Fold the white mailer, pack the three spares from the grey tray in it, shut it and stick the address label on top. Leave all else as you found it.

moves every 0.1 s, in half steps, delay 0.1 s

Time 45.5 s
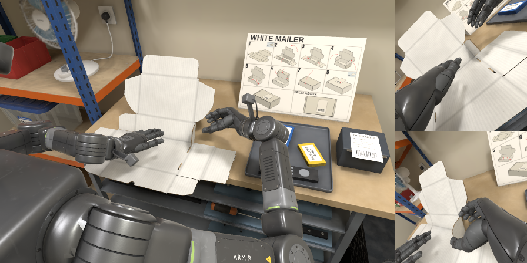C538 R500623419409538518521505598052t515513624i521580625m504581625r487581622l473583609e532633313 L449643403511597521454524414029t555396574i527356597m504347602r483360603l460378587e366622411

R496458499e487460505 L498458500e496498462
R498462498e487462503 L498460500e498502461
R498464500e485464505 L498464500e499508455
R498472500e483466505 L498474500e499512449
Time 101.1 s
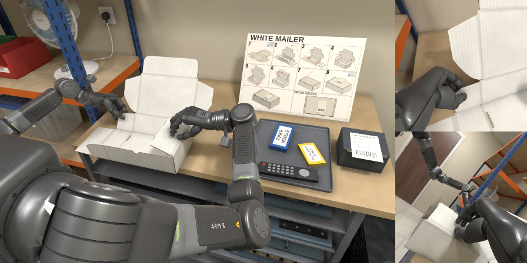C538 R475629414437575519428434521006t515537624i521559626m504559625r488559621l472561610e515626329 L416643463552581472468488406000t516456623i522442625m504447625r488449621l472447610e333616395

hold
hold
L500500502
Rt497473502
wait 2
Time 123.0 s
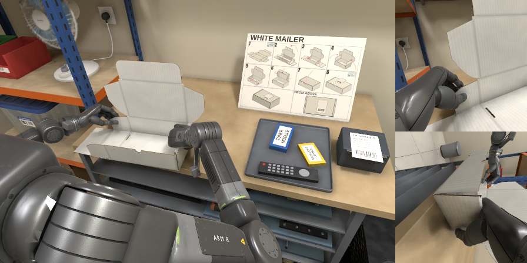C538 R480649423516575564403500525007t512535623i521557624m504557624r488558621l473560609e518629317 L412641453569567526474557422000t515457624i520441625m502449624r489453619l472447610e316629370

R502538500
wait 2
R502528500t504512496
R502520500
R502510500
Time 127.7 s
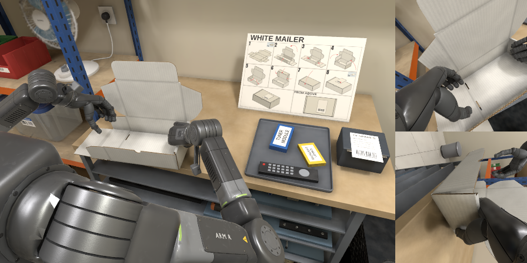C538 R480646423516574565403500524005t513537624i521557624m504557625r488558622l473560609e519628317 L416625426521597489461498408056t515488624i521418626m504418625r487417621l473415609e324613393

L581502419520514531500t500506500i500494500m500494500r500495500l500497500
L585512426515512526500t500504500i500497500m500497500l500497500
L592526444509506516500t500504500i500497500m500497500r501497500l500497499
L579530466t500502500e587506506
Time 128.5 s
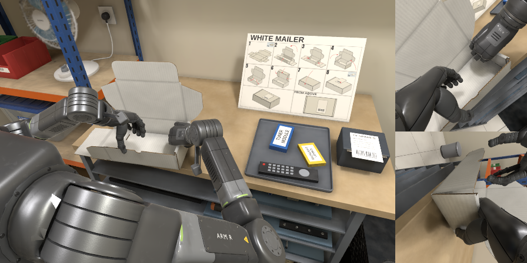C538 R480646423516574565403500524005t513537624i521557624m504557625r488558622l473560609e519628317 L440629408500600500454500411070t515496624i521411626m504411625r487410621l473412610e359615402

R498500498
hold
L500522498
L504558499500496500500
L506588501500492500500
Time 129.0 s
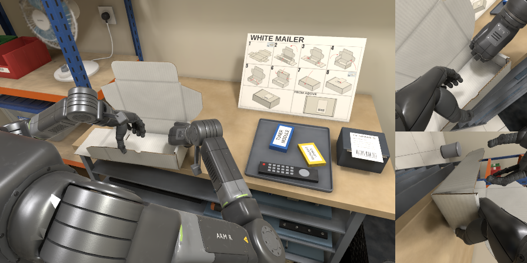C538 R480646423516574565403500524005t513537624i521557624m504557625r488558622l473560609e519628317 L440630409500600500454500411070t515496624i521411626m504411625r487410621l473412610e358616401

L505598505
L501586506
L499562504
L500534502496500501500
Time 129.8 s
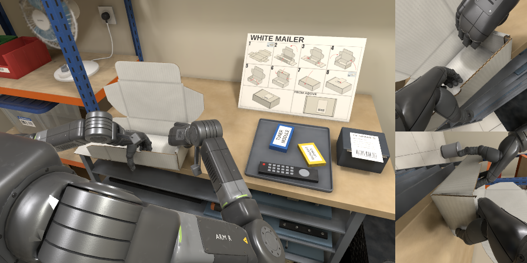C538 R480646423516574565403500524005t512536624i521557624m504557625r488557622l473560609e519628317 L442650410497600493457493410068t515496624i521412625m503413625r487410621l473412610e356622396

Rt500515495 L504508511443502529500
Rt500513495 L501510506452502525500i500496500
Rt499510497i500498499 L498516500470502516500m501496501
Lt500497501i501495501m501495501
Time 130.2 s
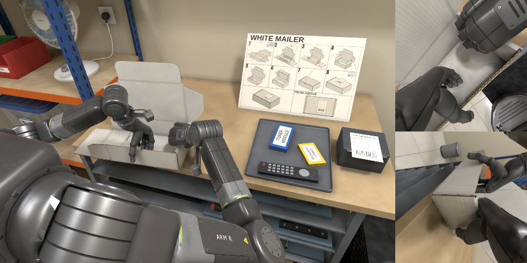C538 R480647423516574565403500524005t512537624i521557625m504557625r488557622l473560609e519629317 L443647412483592464460460417069t515498624i520414625m504413625r487410621l473412610e366617400

Ri500497499 Li501495501
Lt499495501i501494501
R500500502 Lm500495500
R501506506500496500500 Lt499495500i502494500
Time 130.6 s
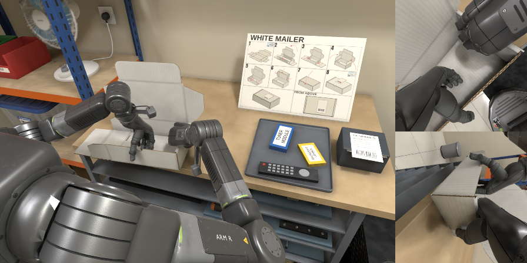C538 R480646422516574565403500524005t512536624i521557624m504557625r488557622l473560609e519629317 L443646413482590461461457418071t516498624i520413625m504412626r487410621l473412610e367617401

R502512509500494500500 Lt499495500i502493500m500495500
R502518509t500512496m500495498 Lt499495500
R503524507t501513495i500496499r500498499
R501530506t501515495i500495498m500495498 L495524495i502494500
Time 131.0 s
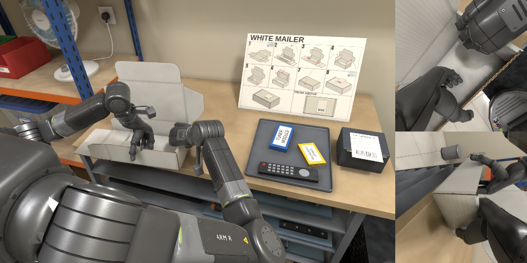C538 R480647423514574566402500521005t511536624i521557624m504556624r488557621l473560609e519628318 L443646412482591461461458418069t515495624i520412626m505410625r487410621l473412610e367617401

R501536506t502515495 Li502494500m499497501
R501542504r500499500
R501546504t506516494m500497499 Lt499499500
R503546505 Lm499498500
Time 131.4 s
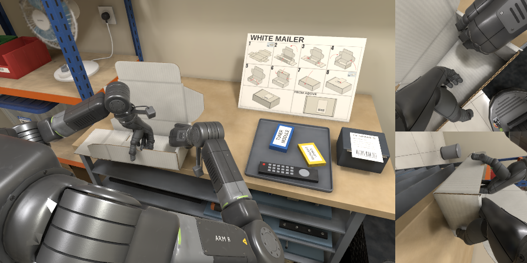C538 R480648423514573566402499522004t510536624i521556624m504556624r487556621l473560609e519629318 L443646412482591461461458418069t515494624i520411626m505409625r487410621l473412609e367617401

Li503494499m499499500
Lt499500500
hold
R503544503 Lm499499501
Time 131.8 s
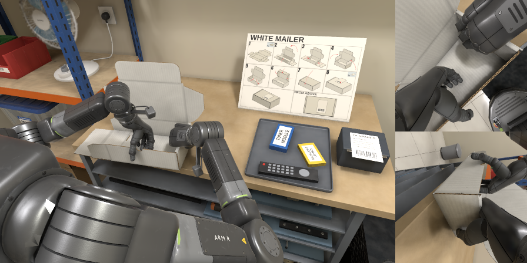C538 R480648423514574565403499522005t511536623i521556624m504556624r487556621l473560609e519628318 L443646412482591461461458418069t515494624i521411625m504410625r487410621l473412609e367617401

Lt499500500
Li502494500m499499501
R502544502501496494500 Lm499499501
R502546502499496487500
R499550504497496483500 Lt500499500i502494501m499499501
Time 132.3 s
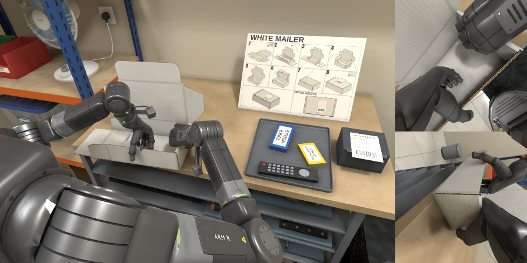C538 R480648423516575565403501522005t511536623i521556624m504555624r487556621l473560609e519628319 L443646412482590461461457418070t515495624i521411625m504410625r487410621l473412609e368617401

R500550502498496481500
R500548502499496484500 Lt500499500
Rr500499500
Li502493499
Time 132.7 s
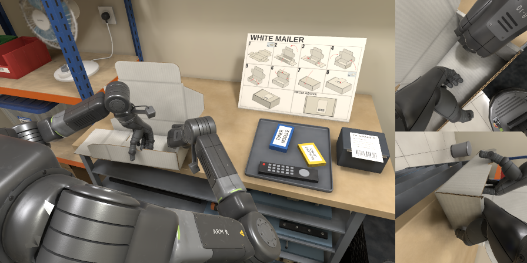C538 R480649424523575562403512522005t512535624i521555624m504554624r487556621l473560609e518628322 L443646412482591461461458418069t515496624i521412626m503411626r487410621l473412609e367617401

Lm500499500
Rr500499500
Lm500499500
Li502492500
Rr500499500
R504532499504496501500 Lm500499500
R504522499503496503500 Li502492499
R504510499505496503500r500499500 Li501492499
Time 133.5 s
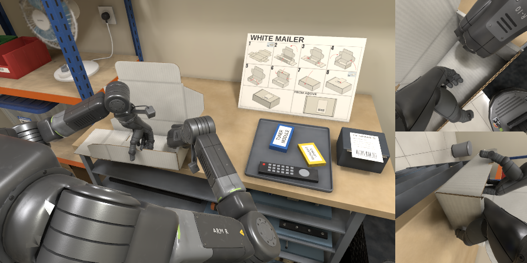C538 R480649424523575562403512522005t512535624i521555624m504554624r487553621l473560609e518628322 L443646412482590461461457418070t515496624i521412626m504410626r487410621l473411609e367617401

R502502498507496506500 Lm501500500
R504496499508498512500 Li501491499
R504494499508498518500r500498499 Lt499498501
R504492499507498524500t501517494 Li501490499m500499500
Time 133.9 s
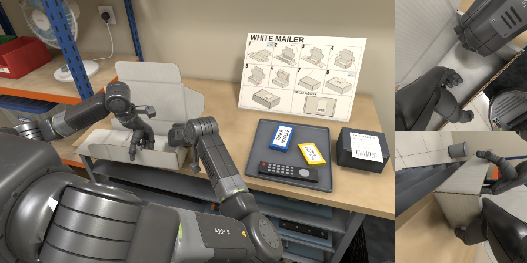C538 R480648424520575563403507522005t515536624i521556624m504555624r487554622l473560609e519628321 L443646413482590461461457419070t515497624i521413625m504411625r487410621l473411609e367617401

R505492497507498524500m501497499r501497499
R502494498507498516500t499516495 Lt500496500i501490499
R502496498505498507500m501496498r501495498 Lt500498500i501496500r500502500l500499500
Rt498515495m500495498r501494497 Lt500495500i500503500m500502500r500507500l500505500
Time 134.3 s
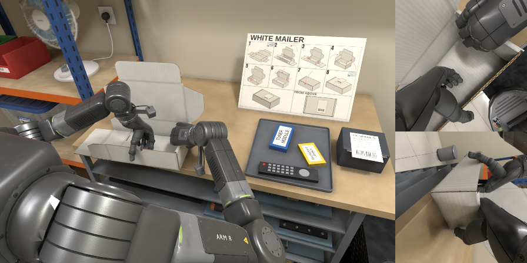C538 R481647424510575566403494522005t516536624i521556624m504556625r488556623l473560609e519628317 L443646412482590461461457419071t515497624i521412625m504411625r487410621l473411609e367617401

R500498500t497510496i500498499m500496498 Lt500492500i500506500m500503500
Rt497512496 Lt500494501i500504501m500501501
R500502500t497515495i499496499m500495498 Lt500497501i500502501
R500510500e493508494 L495518493493500505500t500498501i500498501
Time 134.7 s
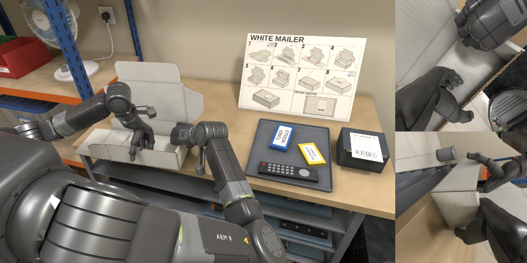C538 R481647424510575566403494521005t515536624i521556624m504556625r488556622l473560609e519628317 L443647412482590460461456419067t515498624i521417625m504415625r487417621l473416609e367617401

R500518500t498516494i499495498 Lt500498500i500497500m500497500
R500524500t497516494i500495498m500494497
R500532500 Lt500499500
R500538498i500496499 Lm500498501
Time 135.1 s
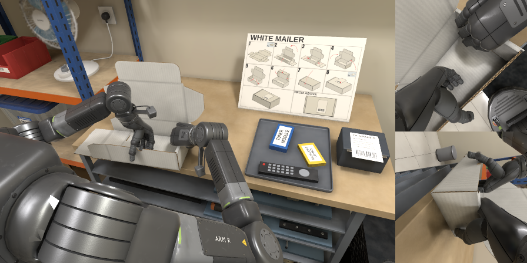C538 R480648424509574566403493522005t514536624i521555624m504556625r488556622l473560609e518629317 L443647412482590460461456419068t515498624i521416625m504414624r487417621l473416609e368617401

R502546498t503518494m500496499r500497499
R502552500
R502556500
Lt500498500i500500501m500501500r500501500
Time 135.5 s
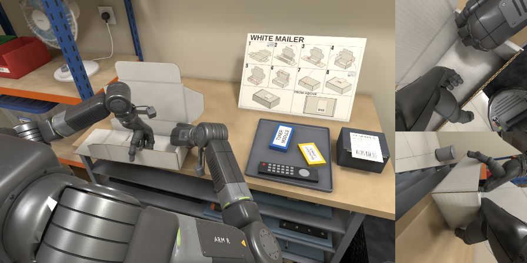C538 R480648424509575566403492522005t514536624i521555624m503556625r487556622l473560609e518629317 L443647412482590460461456419069t515498624i521416625m504413625r487417621l473416609e368617401

L497520497i500496500m500498500r500493500l500495500
Li500501500m500501500r500502500
Lm500500501r500504500l500504500
hold
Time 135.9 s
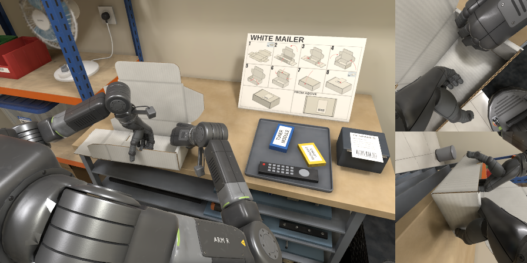C538 R480648424509575565403492523004t513536624i521555624m503556625r487556622l473560609e518629318 L443647412482590460461456419067t515497624i521416625m504414624r487416621l473412609e368617401

Li500500501m500500501
Rt503513496i500497499m501497499r500497499
R502550500t501505499i500499500m500499500r500499500
R502544500t500499500i500501500m500501500r500501500l500501500
R502540500t500499500i500501500r500501500l500502500
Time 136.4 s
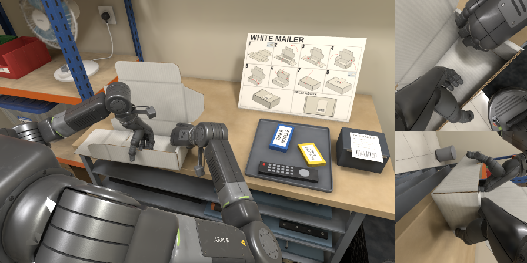C538 R480648424509576565403492523006t513535624i521556624m504556626r487557623l473560609e518629318 L443647412482590460461456419066t515497624i521417625m504415625r487420621l473418609e368617401

R502534500t500499500i500501500m500501500r500502500l500501500
Ri500501500m500501500r500501500
hold
Ri500499500
Rt501502499
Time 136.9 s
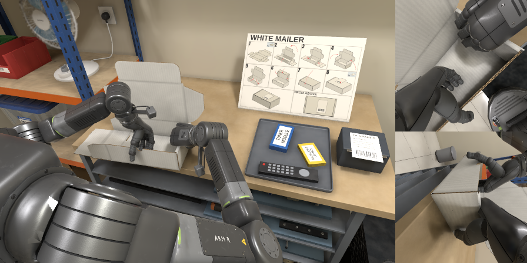C538 R480648424509576565403492522010t513533625i521557624m504558626r487558623l473562609e518629318 L443647412482590460461456419066t515498624i521417625m504415625r487420621l473418609e368617401

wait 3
R502540498
R502544498
R504550499t500503500
R504554499
R504554499
Rt501503499
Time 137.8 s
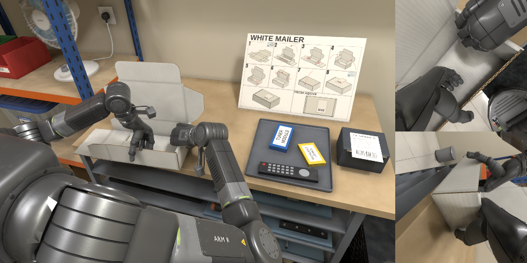C538 R480648424508576565403492522009t513533625i521556624m504558626r487558623l473562609e518629318 L443647412482590460461456419067t515497624i521416625m504415625r487420621l473418609e368617401

R504554501
hold
hold
L497522495501500504500
Rt502504499 L495522493506500501500
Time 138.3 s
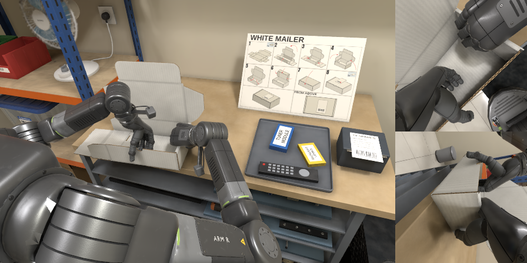C538 R480649424509577564403492523009t512533624i521556624m504558626r487558623l473562609e518629318 L443647412482590460461456419066t515497624i521417625m504415625r487420621l473418609e368617401

L495522493
L497520495499502504500t500498500i500494500m500496500r500491500l500495500
Ll500491499
Lt500499500i500492500m500494500l500492499
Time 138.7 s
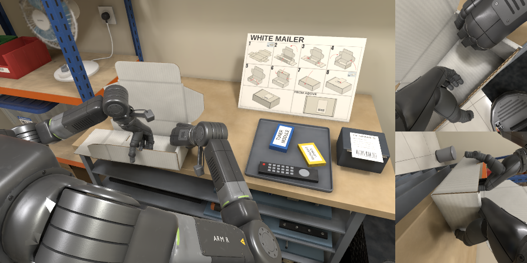C538 R480649424509577564403492523009t513533624i521556624m504558626r487558623l473562609e518629318 L443647412483592465460462417065t515496624i521417625m504415625r487415622l473415609e366617400

Li500492500
Li500491500m500494500
Li500490500m500494501
R503506505500500500500t502505499 L503504505500500500500i500489500m500493501
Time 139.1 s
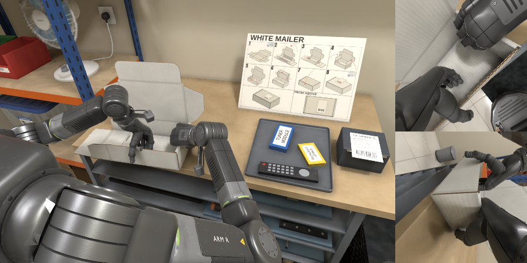C538 R480649424509577564403492523009t513533624i521556624m504558626r487558623l473562609e518629318 L443647411483592465460462417066t515495624i521416625m504413624r487411621l473408608e366617400

Li500488500
Li500488500
Ri500498499 L498508500
Li500489499
